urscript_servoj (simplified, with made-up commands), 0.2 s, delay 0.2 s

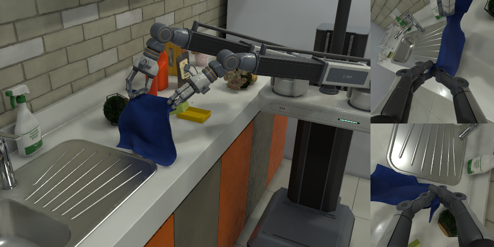R joints 33 109 267 0 -79 39, 700 -587 222, 42 -26 -87, 23 -90 38, 0, tips 0 0 143, 12 1 146, -12 12 147. L joints -43 102 264 -1 -46 46, 689 -424 215, 61 -56 -56, -77 -26 -58, 0, tips 0 4 146, 12 -5 147, -12 -5 147. Torso joints 622. Camera 1762 197 766, -79 -42 -45, -47 88 0
right: servoj([0.5723, 1.9035, 0.267, 0.0082, -1.3842, 0.6774])
right: rq_move(255)
right: set_thumb([0.000, 0.000, 0.143])
right: set_index([0.012, 0.001, 0.146])
right: set_middle([-0.012, 0.012, 0.147])
left: servoj([-0.7519, 1.7801, 0.264, -0.0119, -0.8050, 0.8035])
left: rq_move(255)
left: set_thumb([0.000, 0.004, 0.146])
left: set_index([0.012, -0.005, 0.147])
left: set_middle([-0.012, -0.005, 0.147])
set_torso([0.622])

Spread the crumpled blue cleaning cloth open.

right: servoj([0.6271, 1.8655, 0.266, 0.0051, -1.6197, 0.6240])
right: set_thumb([0.000, 0.009, 0.138])
right: set_index([0.012, -0.009, 0.141])
right: set_middle([-0.012, 0.001, 0.142])
left: servoj([-0.8153, 1.7806, 0.262, -0.0214, -1.0821, 0.8670])
left: set_thumb([0.000, -0.027, 0.126])
left: set_index([0.012, 0.020, 0.134])
left: set_middle([-0.012, 0.019, 0.133])
